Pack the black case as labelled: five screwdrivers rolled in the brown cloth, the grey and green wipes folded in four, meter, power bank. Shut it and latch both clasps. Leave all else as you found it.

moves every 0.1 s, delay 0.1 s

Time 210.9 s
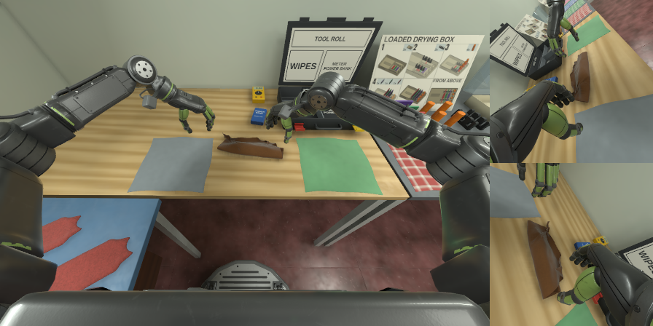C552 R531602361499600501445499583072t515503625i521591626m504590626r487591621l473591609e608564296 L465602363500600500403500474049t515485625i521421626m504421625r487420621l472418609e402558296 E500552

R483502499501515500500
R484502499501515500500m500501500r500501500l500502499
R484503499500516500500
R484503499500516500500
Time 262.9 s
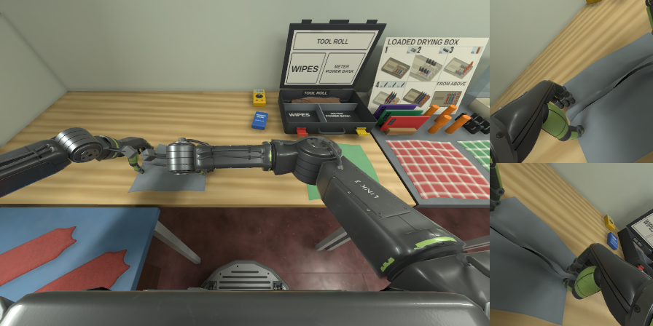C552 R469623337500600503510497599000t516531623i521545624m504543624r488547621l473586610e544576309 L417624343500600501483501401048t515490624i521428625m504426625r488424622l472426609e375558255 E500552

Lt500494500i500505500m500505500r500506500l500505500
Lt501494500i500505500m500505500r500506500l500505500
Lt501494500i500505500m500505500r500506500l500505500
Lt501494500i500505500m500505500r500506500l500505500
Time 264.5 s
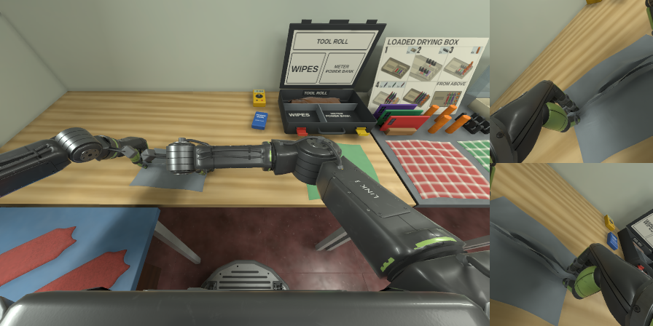C552 R469623337500600503510497599000t516531623i521545624m504543624r488547621l473586610e544576309 L417623344500600501483501401003t515468626i521451625m504449626r488452622l472451609e375558255 E500552

Lt504466485i497517492m501508495
Lt506455476i496523488m501511493
hold
hold
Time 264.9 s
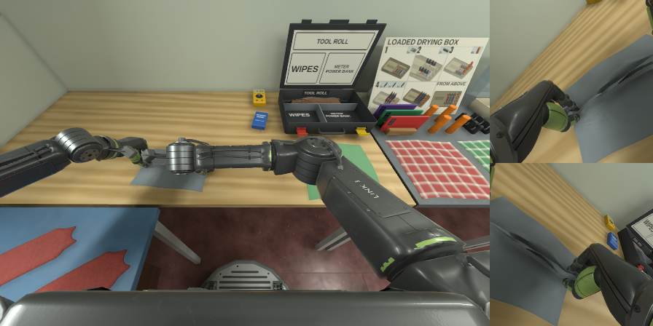C552 R469623337500600503510497599000t516531623i521545624m504543624r488547621l473586610e544576309 L417624344500600501483501401000t516466625i522451625m507450625r488453622l472451609e375558255 E500552

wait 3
Li496524487
hold
hold
R501496500 L501496499
R501490500 L501490499
R500482499e499488503 L500482499
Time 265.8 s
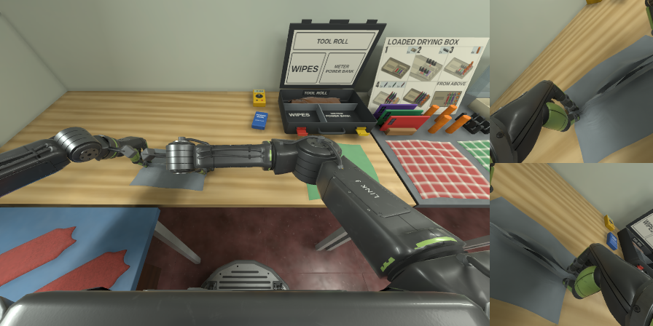C552 R469622337500600503510497599000t516531623i521545624m504543624r488547621l473586610e544575309 L417623343500600501483501401000t516465624i521451625m508450625r488453622l472451609e375558255 E500552

R501477499e500484504 L501476499500499500500
R502474501500499500500e500480505 L502475500
R503475504e500477505 L503475502
R503475506500499500500e502473505 L503475504500499500500
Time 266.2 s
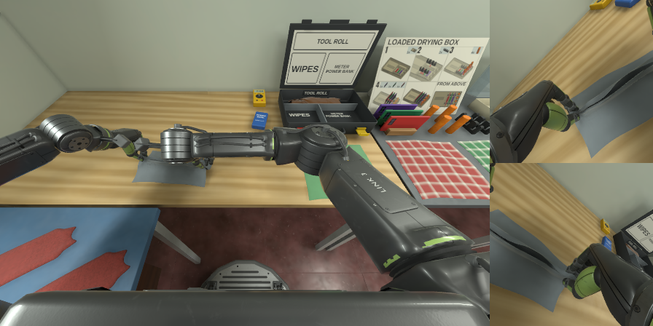C552 R470612337500600503509497600000t516531623i521545624m504543624r488547621l473586610e545569311 L417613344500600501484501401000t516465624i521451625m508450625r488453622l472451609e375556254 E500552

R503476508e502473504 L503476506
R504477509500499500500e502478503 L503477507500499500500
R504477510 L505478508500499500500
R505480513501498500500 L506480511501499500500
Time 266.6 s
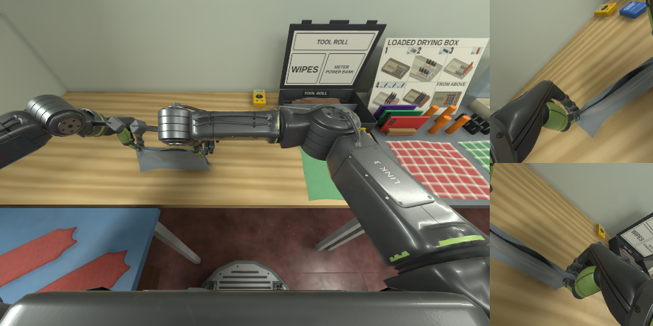C552 R471603341501600503508497600000t516531623i521545624m504543624r488547621l473586610e546558312 L418604347500600501486501401000t516465624i521451625m508450625r488453622l472451609e375555256 E500552

R507483516502498500500e506484502 L506483514502498500500
R508488519503498501500 L507488516502498500500e505497515
R508492520503498501500 L508492516503498500500
R509495521503498500500 L508494517504498500500
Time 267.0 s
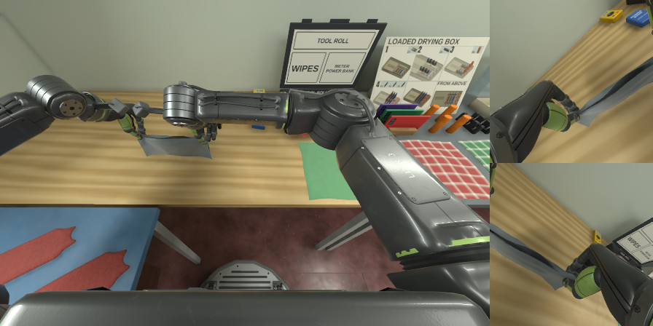C552 R473596349500600506505494600000t516531623i521545624m504543624r488547621l473586610e549552313 L420597354500600504488504401000t516465624i521451625m508450625r488453622l472451609e377554262 E500552

R509498521504498500500 L508497517504498500500
R508497521504498500500 L508496518504498500500
R509497521504498500500 L508497518504498500500
R509497522504498500500 L509497517504498500500
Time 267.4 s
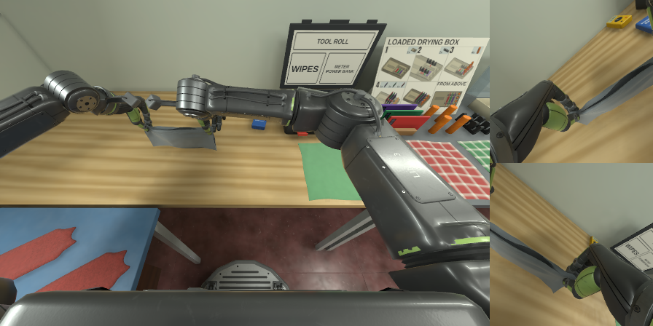C552 R476595359500599511502489599000t516532623i521545624m504543624r488547621l473586610e552552313 L423596362500600509491509401000t516465624i521451625m508450625r488453622l472451609e380554268 E500552

R509498522503498500500 L509497517503498500500
R509498521503498500500 L508497518503498499500
R509497521504498500500 L508497518504498499500
R509497520504498500500 L508497517504498500500
